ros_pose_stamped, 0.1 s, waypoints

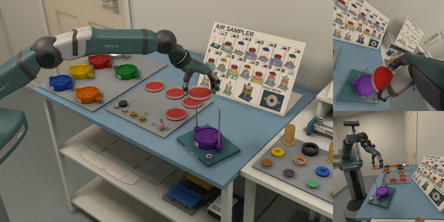R 728 377 249, -1 1 -100, 89 46 0, 81, tips 15 -1 125, 21 95 126, 4 95 125. Base. Camera 1074 -931 1085, -28 78 -56, 95 30 -6
pose: {position: {x: 0.7282, y: 0.3765, z: 0.2492}, orientation: {x: -0.517, y: -0.856, z: -0.001, w: 0.005}}
gripper: {position: 0.0812}
thumb: {thumb_x: 0.0154, thumb_y: -0.0009, thumb_z: 0.1247}
index: {index_x: 0.0209, index_y: 0.0952, index_z: 0.1258}
middle: {middle_x: 0.0040, middle_y: 0.0954, middle_z: 0.1254}
base: {forward: 0.0000, left: 0.0000, turn_left: 0.000}

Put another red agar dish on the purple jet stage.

pose: {position: {x: 0.7264, y: 0.3774, z: 0.2505}, orientation: {x: -0.515, y: -0.857, z: -0.001, w: 0.005}}
gripper: {position: 0.0663}
thumb: {thumb_x: 0.0156, thumb_y: 0.0087, thumb_z: 0.1255}
index: {index_x: 0.0209, index_y: 0.0891, index_z: 0.1265}
middle: {middle_x: 0.0042, middle_y: 0.0919, middle_z: 0.1255}
base: {forward: 0.0312, left: 0.0002, turn_left: 0.012}
